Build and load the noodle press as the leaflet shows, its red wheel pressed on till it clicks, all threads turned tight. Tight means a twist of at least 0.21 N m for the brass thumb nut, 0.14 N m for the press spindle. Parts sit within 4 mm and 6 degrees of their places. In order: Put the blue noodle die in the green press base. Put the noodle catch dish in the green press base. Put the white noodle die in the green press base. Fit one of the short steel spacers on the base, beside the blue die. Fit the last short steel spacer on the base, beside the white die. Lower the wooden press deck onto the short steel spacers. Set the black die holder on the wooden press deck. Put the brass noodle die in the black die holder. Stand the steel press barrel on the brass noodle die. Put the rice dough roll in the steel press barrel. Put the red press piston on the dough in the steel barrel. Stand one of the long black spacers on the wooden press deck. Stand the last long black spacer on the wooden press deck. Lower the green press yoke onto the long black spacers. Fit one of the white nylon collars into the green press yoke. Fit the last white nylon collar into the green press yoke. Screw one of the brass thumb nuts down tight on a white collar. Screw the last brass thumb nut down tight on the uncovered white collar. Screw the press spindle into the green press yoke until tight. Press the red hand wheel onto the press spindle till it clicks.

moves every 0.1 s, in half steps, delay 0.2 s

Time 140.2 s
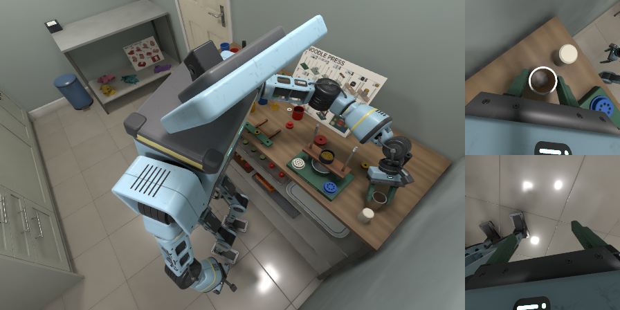C553 R458833294500600500462500408110e438704287 L618701340491587451402501520052e573640425

hold
L500500500500500500497
hold
L500500500500500500497
hold
L500486500
L500458500
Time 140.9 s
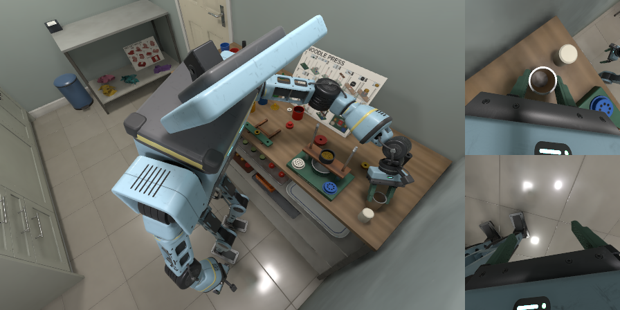C553 R458833294500600500462500408110e438704287 L618701340491587451402501520048e573640425

L500440500
L498442501
L500462500
L500482500
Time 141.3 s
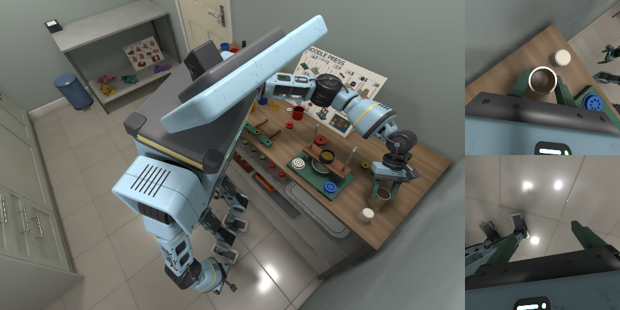C553 R458833293501600500462500408110e438704287 L618692340492587451402502520048e574637427

hold
hold
hold
L497486531500504500500e501486529
L494472565500508500500e500480560
